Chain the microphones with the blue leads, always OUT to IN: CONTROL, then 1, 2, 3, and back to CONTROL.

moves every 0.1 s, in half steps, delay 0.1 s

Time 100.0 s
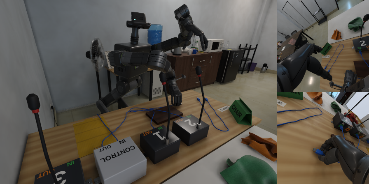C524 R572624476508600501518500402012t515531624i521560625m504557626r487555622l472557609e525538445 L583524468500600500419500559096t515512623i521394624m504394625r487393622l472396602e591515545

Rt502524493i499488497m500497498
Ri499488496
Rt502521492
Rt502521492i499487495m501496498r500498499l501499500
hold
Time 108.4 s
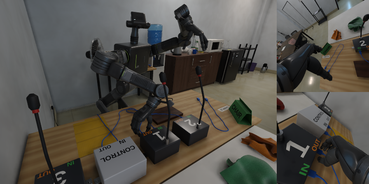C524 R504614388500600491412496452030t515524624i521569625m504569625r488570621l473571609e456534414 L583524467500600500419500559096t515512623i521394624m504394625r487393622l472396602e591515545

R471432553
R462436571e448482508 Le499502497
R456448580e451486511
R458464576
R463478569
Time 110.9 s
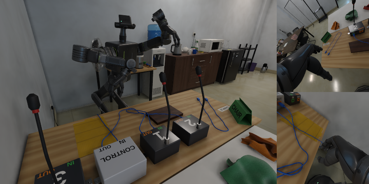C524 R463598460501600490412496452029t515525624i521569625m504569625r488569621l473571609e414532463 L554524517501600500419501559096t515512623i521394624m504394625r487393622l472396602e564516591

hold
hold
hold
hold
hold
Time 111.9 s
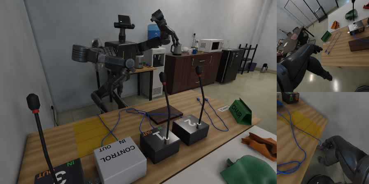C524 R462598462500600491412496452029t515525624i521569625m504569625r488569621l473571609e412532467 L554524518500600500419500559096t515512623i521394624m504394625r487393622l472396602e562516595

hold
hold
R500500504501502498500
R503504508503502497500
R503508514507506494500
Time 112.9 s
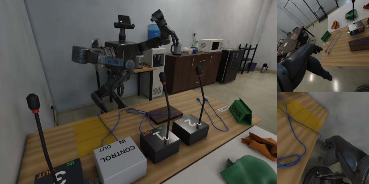C524 R465603468509600503408509462029t515525624i521569625m504569625r488569621l473571609e411534467 L554524518500600500419500559096t515512623i521394624m504394625r487393622l472396602e562516595

R520524544526524482500e490522503
R521524551529528481500e487526501
R524520554531532480500e489522502
R527518558534538479500e481524504
R533510558538544480500e481524504
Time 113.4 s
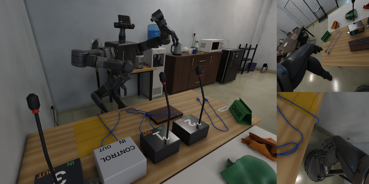C524 R470609479525595520405528485029t515525624i521569625m504569625r488569621l473571609e409539467 L554524518500600500419500559096t515512623i521394624m504394625r487393622l472396602e562516595

R535506559539548481500e481530505
R542496557542552480500e483524506
R544490553544558480500e477522508
R549480545545562483500e473520509
R553470535548568486500e472522511
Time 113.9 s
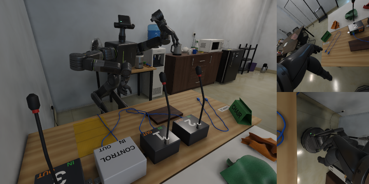C524 R481609493551579533415539537029t515525624i521569625m504569625r488569621l473571609e405544468 L554524518500600500419500559096t515512623i521394624m504394625r487393622l472396602e562516595

R555460523552572488500e467520513
R557452509555576491500e469518514
R557446492557580492500e464512516
R558440473560582495500e468510516
R555434453563588498500e466500517
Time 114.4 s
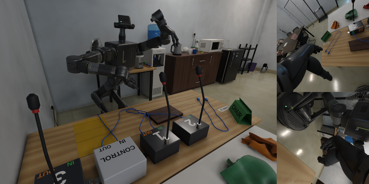C524 R495598495575562524459515590029t515525624i521569625m504569625r488569621l473571609e398549471 L554524518500600500419500559096t515512623i521394624m504394625r487393622l472396602e562516595

R549434435567590504500e468496517
R542434420576596508500e464490521
R534442412587598514500e467488519
R524454411601598522500
R515472416616596527500
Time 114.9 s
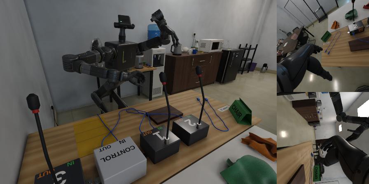C524 R506584476579561500533457584029t515525624i521569625m504569625r488569621l473571609e391548475 L554524518500600500419500559096t515512623i521394624m504394625r487393622l472396602e562516595

R507490421628596530500
R499508429632594530500
R497522441633588528500
R493532450633588523500
R497538458631588521500
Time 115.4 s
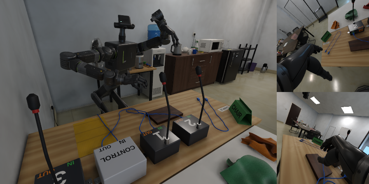C524 R507586458567571520572443461029t515525624i521569625m504569625r488569621l473571609e386544478 L554524518500600500419500559096t515512623i521394624m504394625r487393622l472396602e562516595

R501540464624586518500
R510530469605576511500
R514518475583564506500e520522488
R512506479563554503500
R508504486553544501500e515518495
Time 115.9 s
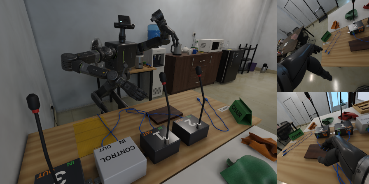C524 R509592451578555530530509405029t515525624i521569625m504569625r488569621l473571609e389547476 L554524518500600500419500559096t515512623i521394624m504394625r487393622l472396602e562516595

R503502493549538500500
R500510506546528496500
R499510519541516494500
R497512529536506490500
R493508534527496485500
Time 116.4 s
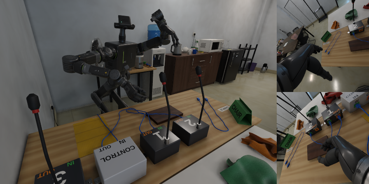C524 R509594451585542530512541409029t515525624i521569625m504569625r488569621l473571609e390549475 L554524518500600500419500559096t515512623i521394624m504394625r487393622l472396602e562516595

R483504532519492477500
R471500525510490474500
R457498516504494472500
R442500506498498471500
R428502498493504474500e467502524 Le498498499
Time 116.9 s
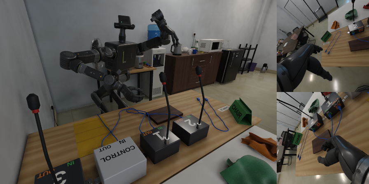C524 R503594457590521539525548416029t515525624i521569625m504569625r488569621l473571609e385544478 L554524518500600500419500559096t515512623i521394624m504394625r487393622l472396602e562516595

R410502489489512474500
R386498479484522475500
R370524476483528483500
R382514484483522489500
R379514486483524494500
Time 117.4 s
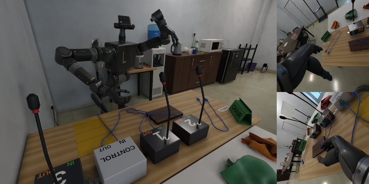C524 R481595453596509527522535409029t515525624i521569625m504569625r488569621l473571609e374539487 L553524519500600500419500559096t515512623i521394624m504394625r487393622l472396602e562516596

R378512489482526497500
R376510495482526502500
R376508499481526504500
R378504504483526506500
R386502507484524509500
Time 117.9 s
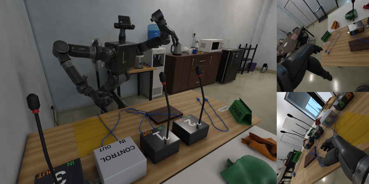C524 R451598449599511504502521402029t515525624i521569625m504569625r488569621l473571609e366530498 L554524519500600500419500559096t515512623i521394624m504394625r487393622l472396602e562516596

R391500511485524511500
R398498514486522514500
R411494515487518512500
R419494516487516512500
R431494516489514511500
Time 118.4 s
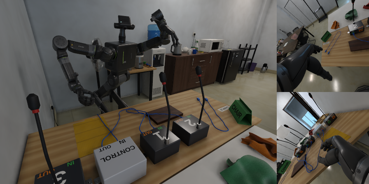C524 R424598452596520483481507402029t515525624i521569625m504569625r488569621l473571609e362521510 L554524519500600500419500559096t515512623i521394624m504394625r487393622l472396602e562516596

R443494514492514510500
R454492512495510509500
R466492510495508507500
R478494507496504505500
R490496505
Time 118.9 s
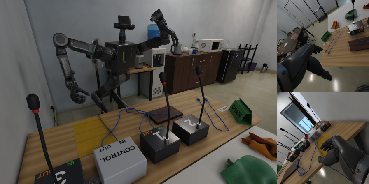C524 R413598454593526474473501404029t515525624i521569625m504569625r488569621l473571609e361518515 L554524519500600500419500559096t515512623i521394624m504394625r487393622l472396602e562516595

hold
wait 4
R504498500
hold
hold
hold
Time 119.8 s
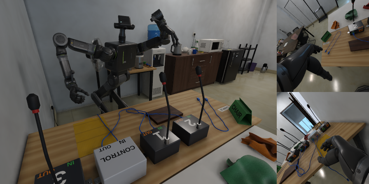C524 R413598454593526474473500404029t515525624i521569625m504569625r488569621l473571609e360517516 L554524519500600500419500559096t515512623i521394624m504394625r487393622l472396602e562516595

R499518502t500497500i500503500m500503500r500503500l500503500
R497542503t500495500i500506500m500505500r500505500l500505500
R497572503l500505500
R496588505
R497590503m500501500
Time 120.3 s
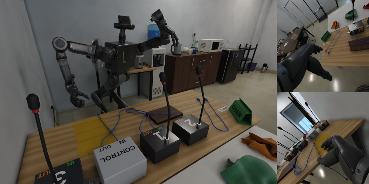C524 R412607454593525474473500404039t515520624i522574625m504574625r488574621l473576609e360523511 L554524519500600500419500559096t515512623i521394624m504394625r487393622l472396602e562516595

R497584501e544568408
R498582499e590570366
R499594502e625596347
R499606502e629626376
R502612501e608640426
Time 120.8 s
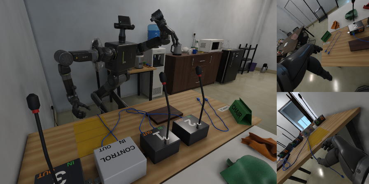C524 R411629454593526474474500404040t515520624i522575625m504574625r488574621l473577609e375541486 L554524519501600500419500559096t515512623i521394624m504394625r487393622l472396602e562516596

R504614500e578636470
R507614498e549626502
R510610495e528614522
R517606489e516600532
R523598485e513588537
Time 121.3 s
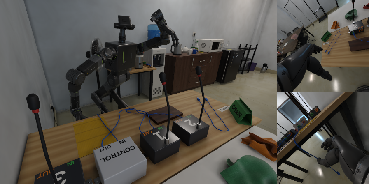C524 R413656453593525475474500403040t515520624i522575625m504574625r488574621l473577609e393572479 L554524519500600500419500559096t515512623i521394624m504394625r487393622l472396602e562516596

R527580480e517572532
R529558479
R529536479
R524518483
R514506491
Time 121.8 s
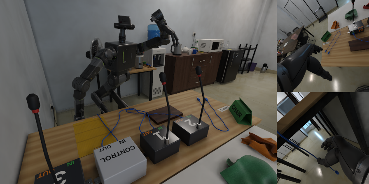C524 R419672448593525474473500404040t515520624i522575625m504574625r488574621l473577609e397589485 L554524518500600500419500559096t515512623i521394624m504394625r487393622l472396602e562516596

hold
hold
R499496502
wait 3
R497496501
hold
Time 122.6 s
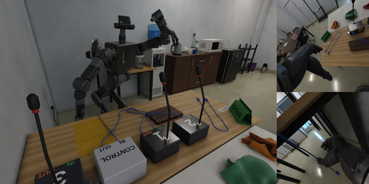C524 R420673447593526474473500404040t515520624i522575625m504574625r488574621l473577609e397589485 L554524518500600500419500559096t515512623i521394624m504394625r487393622l472396602e562516595

hold
hold
R514496503t500504500i499496500m500496500r500497500l500497500
R526492504t500509500i499491500m500491500r500491500l500492500
R537492504t500502500i500499500m500499500r500495500l500494500
R536494501t501507498i500497499m500499499r500495500l500494500
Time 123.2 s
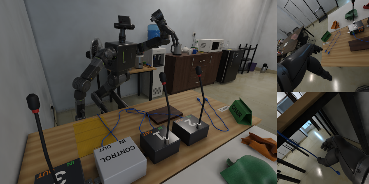C524 R422672448593526474473500404031t515524624i521570625m504570625r488571621l473573609e398589485 L554524518500600500419500559096t515512623i521394624m504394625r487393622l472396602e562516595

R537498499t500503500i500495500m500496500l500497500
R536500497i500496500m500496500r500496500l500496500
R532500495i500496500m500496500
R529502496t500501500i500499500m500499500
Rt501508498i500495499m500498499
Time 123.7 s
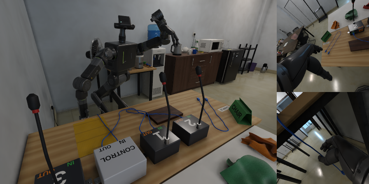C524 R430672447593526474473500404022t515528624i521565625m504566625r488564621l472566610e399587483 L554524518500600500419500559096t515512623i521394624m504394625r487393622l472396602e562516595

Rt500501500i501500500m499500500
Rt500506499i500497500m500498500
Rt499498501i500500501m500499501r500499500l500497500
Rt499502501i500496501m500496501r500496500l500494500
Ri500495500m500495500l500494500
Rt500504501i500494500m500494500r500496500l500494500
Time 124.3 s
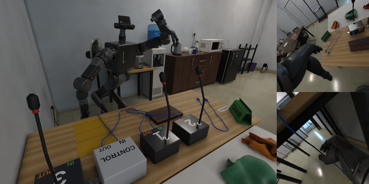C524 R432673447593526474473500404015t515533624i521561626m504563626r488562621l472563610e400588483 L554524518500600500419500559096t515512623i521394624m504394625r487393622l472396602e562516595

Rt500505500i500494500m500494500r500496500l500494500
Rt500506500i500494500m500495500r500496500l500494500
Rt500506500i500495500m500494500r500496500
Rt500506500i500493499m500494500r500496500l500494500
Rt500509499i500493498m500493499r500496500
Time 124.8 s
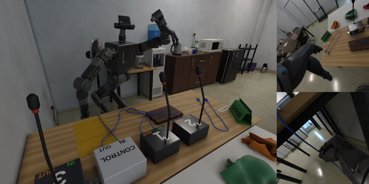C524 R432673447593526474473500404002t515537625i521554627m504554626r488556621l472553610e400588483 L554524518500600500419500559096t515512623i521394624m504394625r487393622l472396602e562516595

Rt500507497i499494498m500497498r500494500
Rt501515495i498490497m501495497r500494500
Rt502521492i498487495m501493496
Rt502523492i499487495
Rt502523491
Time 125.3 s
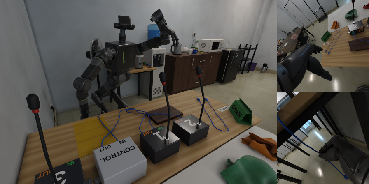C524 R432673447593526474473500404000t515538626i521550626m504552626r488548622l472549610e400588483 L554524518500600500419500559096t515512623i521394624m504394625r487393622l472396602e562516595

R502496501
hold
hold
hold
hold
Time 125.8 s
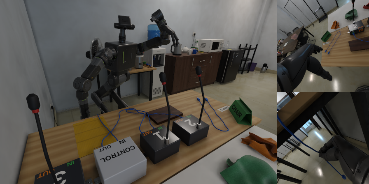C524 R433672447593526474473500404000t515539625i522549625m504552626r488547621l472549610e400588483 L554524518500600500419500559096t515512623i521394624m504394625r487393622l472396602e562516595

hold
hold
hold
hold
hold
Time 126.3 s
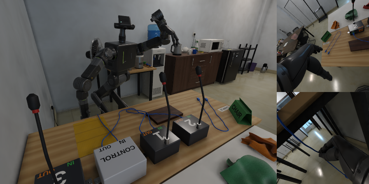C524 R432672447593526474473500404000t515539625i522549625m504552626r488547621l472549610e400588483 L554524518500600500419500559096t515512623i521394624m504394625r487393622l472396602e562516595

hold
hold
hold
hold
hold
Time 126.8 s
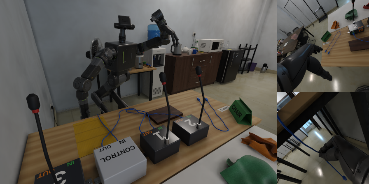C524 R433672447593526474473500404000t515539625i522549625m504552626r488547621l472549610e400588483 L554524518500600500419500559096t515512623i521394624m504394625r487393622l472396602e562516595

hold
hold
hold
hold
hold
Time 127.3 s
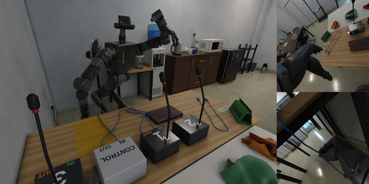C524 R433672447593526474473500404000t515539625i522549625m504552626r488547621l472549610e400588483 L554524518500600500419500559096t515512623i521394624m504394625r487393622l472396602e562516595

hold
hold
hold
hold
hold
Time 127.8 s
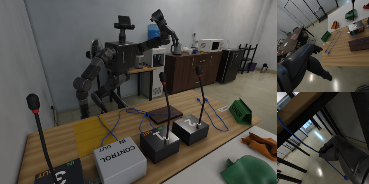C524 R433672447593526474473500404000t515539625i522549625m504552626r488547621l472549610e400588483 L554524518500600500419500559096t515512623i521394624m504394625r487393622l472396602e562516595

hold
hold
hold
hold
hold
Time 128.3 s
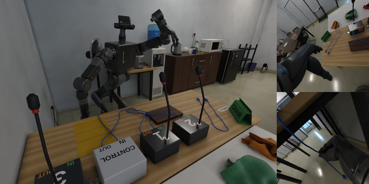C524 R433672447593526474473500404000t515539625i522549625m504552626r488547621l472549610e400588483 L554524518500600500419500559096t515512623i521394624m504394625r487393622l472396602e562516595

hold
hold
hold
hold
hold
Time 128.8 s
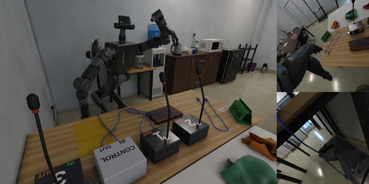C524 R433672447593526474473500404000t515539625i522549625m504552626r488547621l472549610e400588483 L554524518500600500419500559096t515512623i521394624m504394625r487393622l472396602e562516595

hold
hold
hold
hold
hold
